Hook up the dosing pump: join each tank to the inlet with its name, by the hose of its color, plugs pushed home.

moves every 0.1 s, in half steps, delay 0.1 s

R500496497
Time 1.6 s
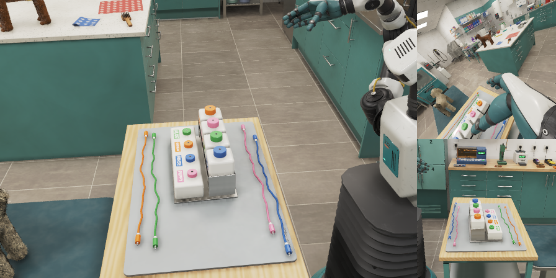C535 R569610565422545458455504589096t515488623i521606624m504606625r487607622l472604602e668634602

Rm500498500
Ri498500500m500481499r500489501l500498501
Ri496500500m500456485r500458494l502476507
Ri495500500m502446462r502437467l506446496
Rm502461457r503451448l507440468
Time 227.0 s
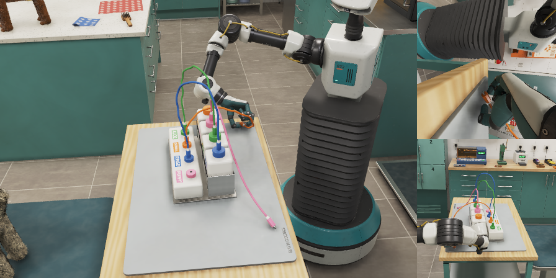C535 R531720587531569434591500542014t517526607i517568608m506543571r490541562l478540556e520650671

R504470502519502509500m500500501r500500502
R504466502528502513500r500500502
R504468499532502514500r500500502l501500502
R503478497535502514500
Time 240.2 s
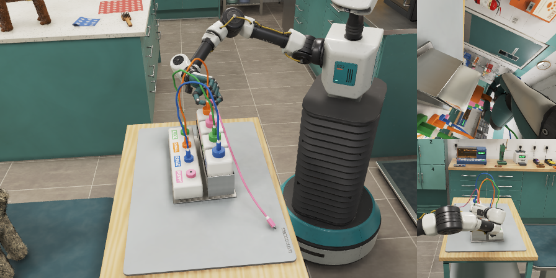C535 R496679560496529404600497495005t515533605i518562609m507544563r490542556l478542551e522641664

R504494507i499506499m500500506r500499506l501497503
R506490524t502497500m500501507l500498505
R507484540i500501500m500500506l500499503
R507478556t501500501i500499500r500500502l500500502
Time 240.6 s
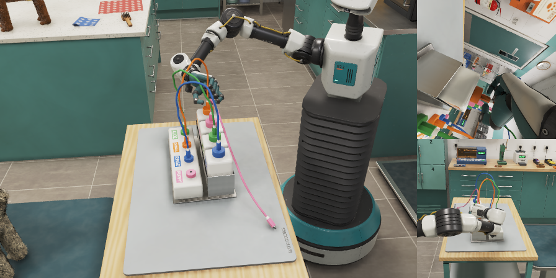C535 R496678562496529404600497495014t516527606i517568608m507544570r490541562l478539555e522642667

R507478561m500500503r500500502l501500502
R506482554r500500502
R505488541r500500502l500500502
R505492523r500500502l500500502
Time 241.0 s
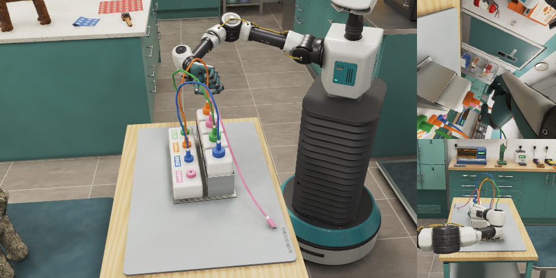C535 R496675574495528404600498495013t517527607i517567608m507544574r490541564l479539558e522651680

hold
hold
hold
hold
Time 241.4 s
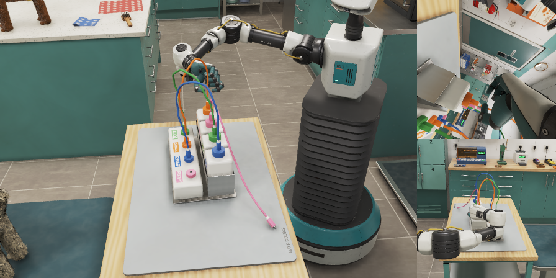C535 R496674575496529404600497495013t517528607i517567608m507544574r490541566l479539559e522654683

R508496503502494509500
R513496505503490519500
R515496505506484527500
R518496505507480529500
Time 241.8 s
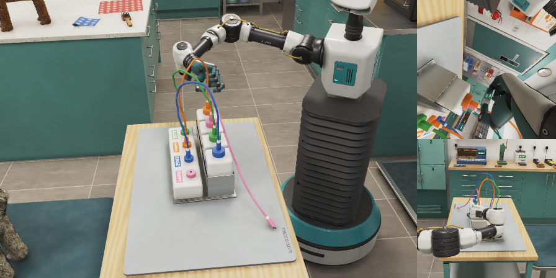C535 R498674576498530405600506500013t517528607i517567608m507544574r490541566l479539559e522653682

R520496507507478531500
R520498507508478533500
R520496507508478533500
R518496505507476531500
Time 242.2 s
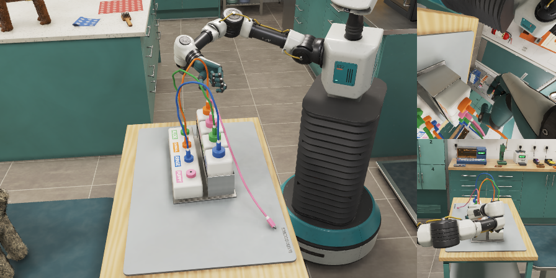C535 R501675577505535407595528516013t517528607i517567608m507544574r490541566l479539559e523646679

R517496506506476533500
R517496506504476531500
R520496507504476531500
R520496507504476531500
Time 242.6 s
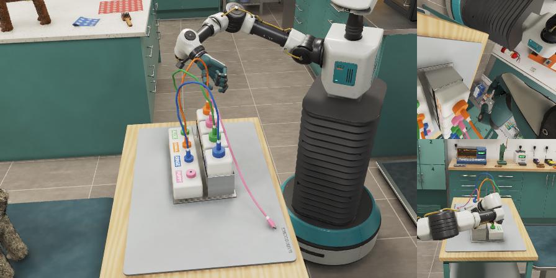C535 R504675578513540409582548532013t517528607i517567608m507544574r490541566l479539559e525640676

R518496508504476531500
R517496506506474530500
R517496506506474530500
R518496505503474530500
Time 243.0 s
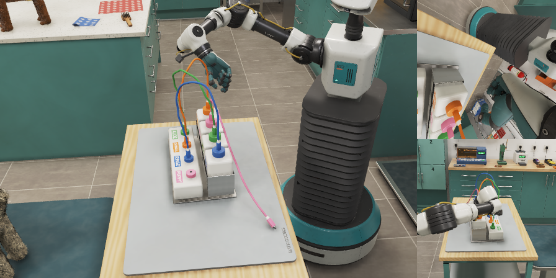C535 R508675580519546414562563547013t517528607i517567608m507544574r490541566l479539559e527634675

R518496505503474530500
R517496506503474530500
R517496506503472530500
R517496506503472527500
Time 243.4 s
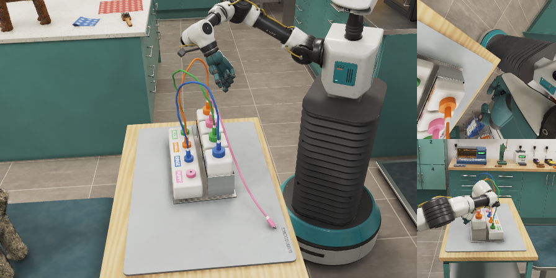C535 R511675581524552418537573558013t517528607i517567608m507544574r490541566l479539559e529629674

R517496506503472527500
R517496506503472527500
R517496506503472527500
R515496505503470527500
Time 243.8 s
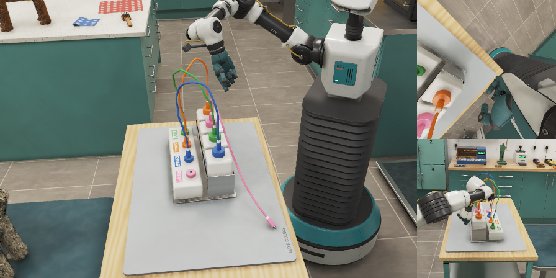C535 R514675582530559425510576564013t517528607i517567608m507544574r490541566l479539559e532624673

R515496505503470527500
R517496506502470526500
R517496506502470526500
R514496506502470526500
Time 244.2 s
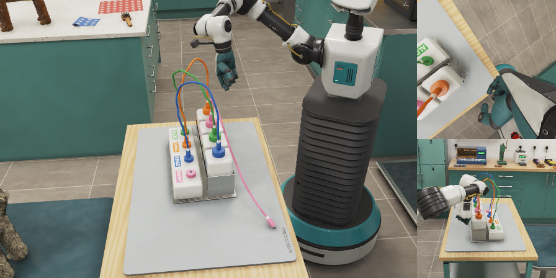C535 R517676584533566433481575564013t517528607i517567608m507544574r490541566l479539559e535620673

R514496506503468524500
R515496505503468524500
R515496505503468524500
R517496506506468524500
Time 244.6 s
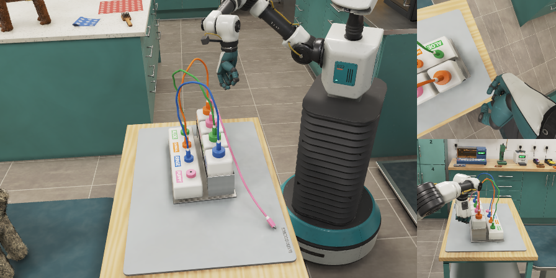C535 R519676585535573442454568558013t517528607i517567608m507544574r490541566l479539559e538616674

R515496505505468523500
R515494505505468523500
R514496506506468522500
R513496505505470520500
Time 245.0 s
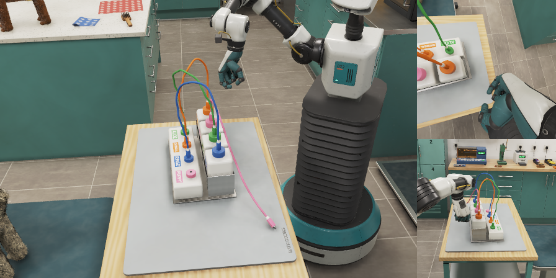C535 R522676587535581453431556546013t517528607i517567608m507544574r490541566l479539559e542613675

R511496503504476516500
R510496505504482513500
R506496503503490506500
R504496502501496501500
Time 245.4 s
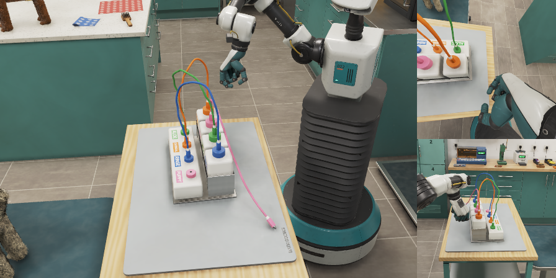C535 R523676588533586461419547536013t517528607i517567608m507544574r490541566l479539559e545610675

hold
hold
B502501502
B507503507
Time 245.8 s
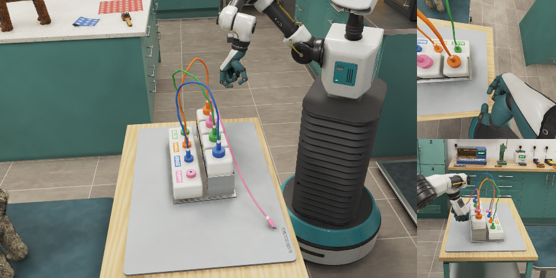C535 R523676588533586461419547535013t517528607i517567608m507544574r490541566l479539559e545610675

B514505514
B522508522
B529511529
B535513535
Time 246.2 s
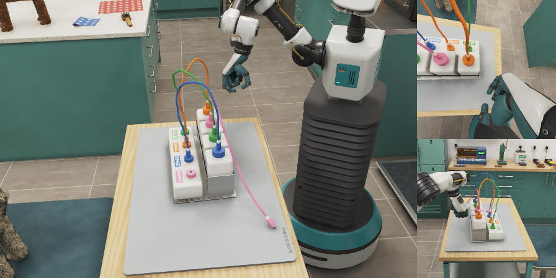C535 R526676575535586463417547531013t517528607i517567608m507544574r490541566l479539559e543610665

B540515540
B544517544
B547519547
B548520549
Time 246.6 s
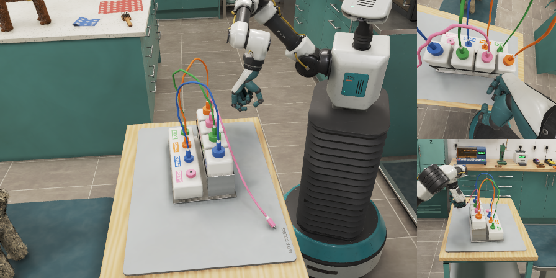C535 R535676541539586467414547521013t517528607i517567608m507544574r490541566l479539559e541610635

B549520549
B548519548
B545518545
B542516543
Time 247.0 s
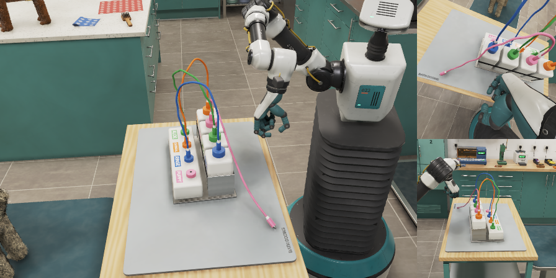C535 R551676503544586474412547508013t517528607i517567608m507544574r490541566l479539559e543610597

B537514538
B531512532
B525510525
B519507519
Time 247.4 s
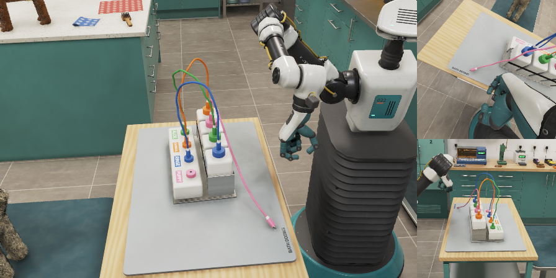C535 R566676477546586479412547499013t517528607i517567608m507544574r490541566l479539559e548610569

B511504511
hold
hold
hold
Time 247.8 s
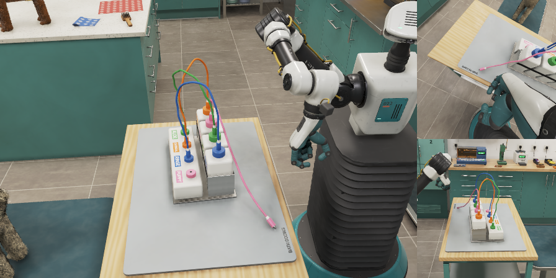C535 R570676471547586480412547496013t517528607i517567608m507544574r490541566l479539559e551610559

hold
hold
hold
hold
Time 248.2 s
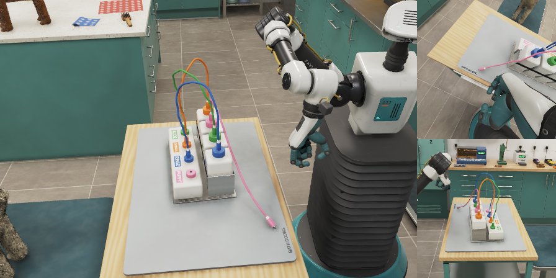C535 R570676471547586480412547496013t517528607i517567608m507544574r490541566l479539559e551610559

hold
R492500500500494506500
R480506493499486511500
R471512489501478518500
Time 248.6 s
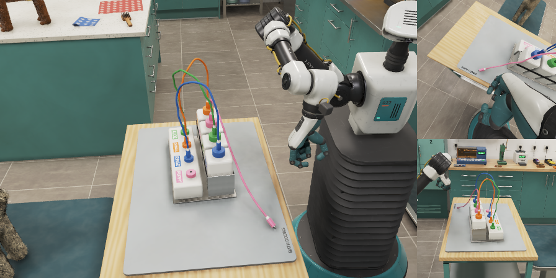C535 R569676471545587481411545493013t517528607i517567608m507544574r490541566l479539559e551610559

R465516486500474521500
R462516485502472523500
R462518485503472524500
R461518487503472524500
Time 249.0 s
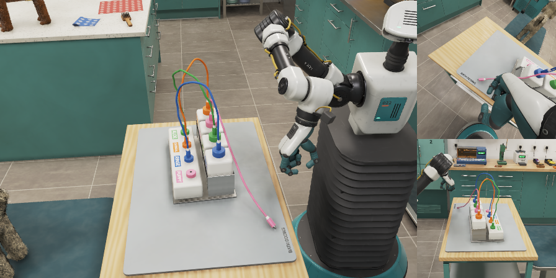C535 R560681468535593490408532477013t517528607i517567608m507544574r490541566l479539559e550611556

R461518484503472524500
R462522485506472524500
R462526485506474524500
R462530485506474524500
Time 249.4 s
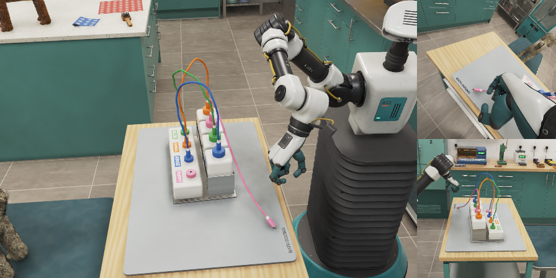C535 R551686465520598499411517459013t517528607i517567608m507544574r490541566l479539559e550613552

R464534487507474526500
R464542487509474524500
R467554487509476524500
R474568489508480520500
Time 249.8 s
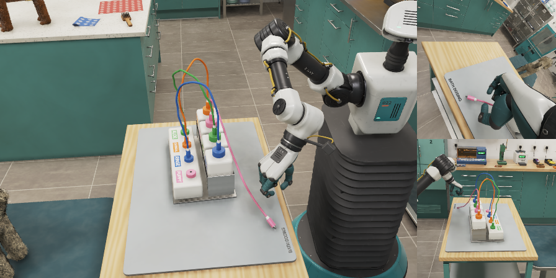C535 R543695461502600506418505443013t517528607i517567608m507544574r490541566l479539559e549615547

R480578493506484516500
R492566497
R500550503
R503524503
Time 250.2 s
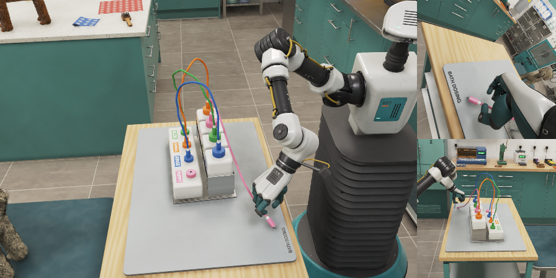C535 R538710460493599510423501436013t517528607i517567608m507544574r490541566l479539559e549619539

hold
hold
hold
R503496503
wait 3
R501506501496496498500
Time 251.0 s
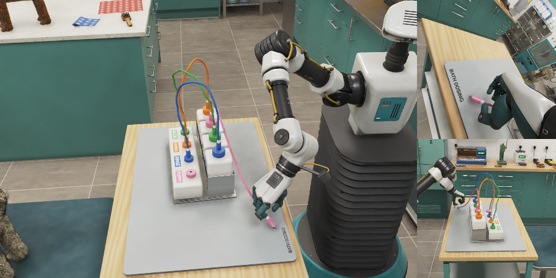C535 R539712460492599510423500436013t517528607i517567608m507544574r490541566l479539559e549620537

R501516501492494494500
R503526503489494491500
R504530502490494492500
R504526502493496495500
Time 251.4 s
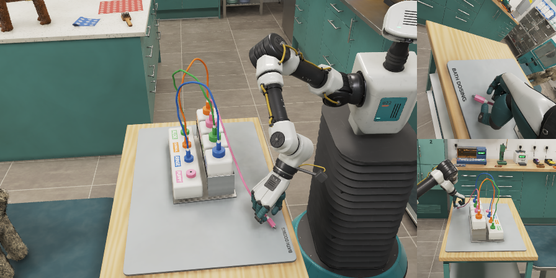C535 R539717460497600504425500433013t517528607i517567608m507544574r490541566l479539559e545623540

R503518500497498500500
hold
hold
hold
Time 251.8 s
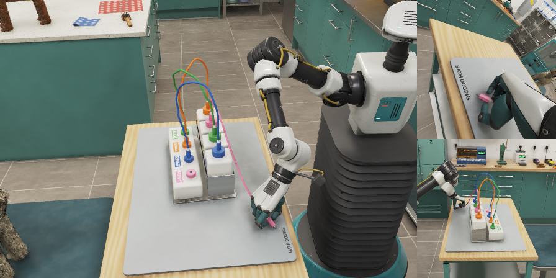C535 R539720459497600502427499432013t517528607i517567608m507544574r490541566l479539559e544625539

R501496504t501505500i501495500
hold
Ri500495500
Ri500495500
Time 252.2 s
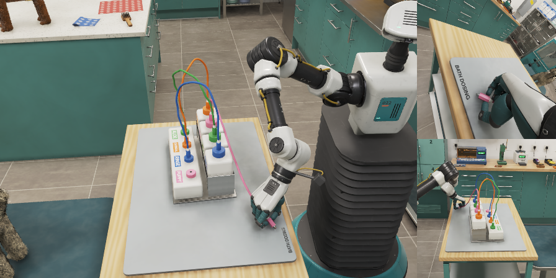C535 R539720460497600502426499432007t518532607i518563608m507544574r490541566l479539559e544626539

Ri501495500
Rt499499500i500499500
Rt501508495i502492495m500500499r500500499l500500499
Rt502518489i504483488m500500497r500500497l501500497
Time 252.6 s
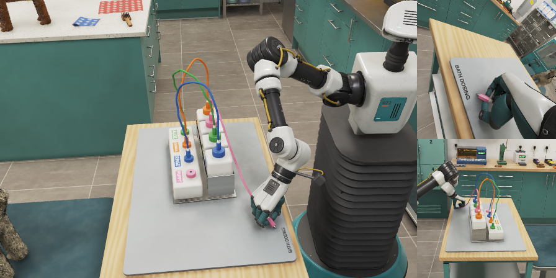C535 R539720460497600502426499432005t518532607i518559608m507544574r490541566l479539559e544626539

Rt503526483i505476482
Ri505477484m500500497r500500497l501501497
Rt503524485m500500497r500500497
Rm500500497r500500497l500500498
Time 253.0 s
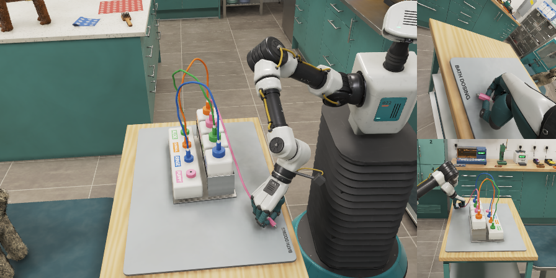C535 R539720460497600502426499432001t518535605i519558607m507544570r490541562l479540556e544626539

Rm500500497r500500497l500500498
hold
Rm500500497r500501497l500501498
hold
Rm500500497l500501498
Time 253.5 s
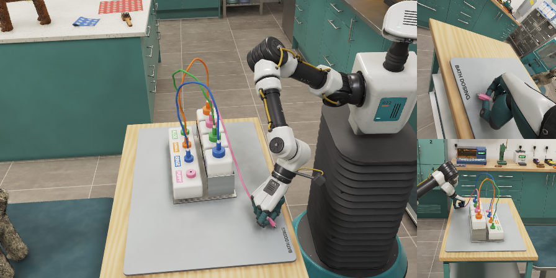C535 R539720460497600502426499432001t518535606i519558607m507544566r490541559l479540553e544626539

Rm500501498r499501498
hold
hold
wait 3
R503476500
